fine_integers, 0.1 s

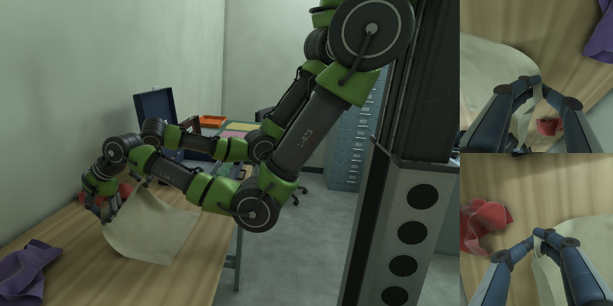R 662 -101 923, 3 -31 -95, -100 6 -6, 0, tips 0 -2 145, 12 3 147, -12 4 147. L 659 137 923, 8 -16 -98, 99 15 5, 0, tips 0 4 145, 12 -1 146, -12 -4 146. Base. Camera 209 767 1356, 16 -94 -31, -98 -18 5
66212,-10108,92339,20012,-21424,3720,0,0,-248,14463,1151,287,14664,-1152,412,14689,65853,13723,92321,19404,22513,-1066,0,0,383,14518,1152,-58,14554,-1151,-438,14626,0,0,0

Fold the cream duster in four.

66212,-10166,92260,19998,-21394,3710,0,0,2626,12492,1151,-2142,13244,-1152,-2054,13228,65872,13706,92322,19427,22517,-1081,0,0,-2627,12478,1152,2124,13251,-1151,1945,13220,-1,6,1
